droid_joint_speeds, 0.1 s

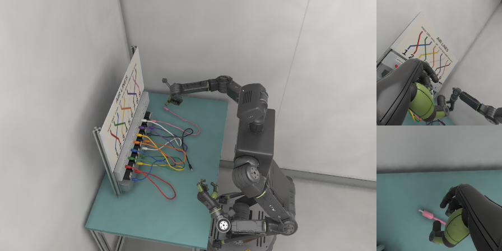R joints 53 54 -56 81 44 -88 148, 554 -451 65, 50 14 -86, -40 -84 -37, 17, tips 17 24 107, 17 69 107, 6 44 74, -10 40 66, -21 39 59. L joints -48 14 29 134 143 -62 -30, 210 180 249, 8 -99 9, -87 -11 -49, 17, tips 17 -25 106, 17 -69 108, 6 -44 75, -10 -40 66, -21 -39 59. Torso joints 454. Base. Camera 117 1079 1746, 13 -63 -77, -98 -18 -2

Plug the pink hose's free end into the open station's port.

[-0.06, -0.15, 0.00, -0.20, -0.17, 0.02, 0.33, 0.83, 0.000, 0.000, 0.000, 0.000, 0.000, 0.000, 0.000, 0.000, 0.000, 0.000, 0.000, 0.000, 0.000, 0.000, 0.000, 0.00, 0.00, 0.00, 0.00, 0.00, 0.00, 0.00, 0.82, 0.000, 0.000, 0.000, 0.000, 0.000, 0.000, 0.000, 0.000, 0.000, 0.000, 0.000, 0.000, 0.000, 0.000, 0.000, 0.000, 0.000, 0.000, 0.00]
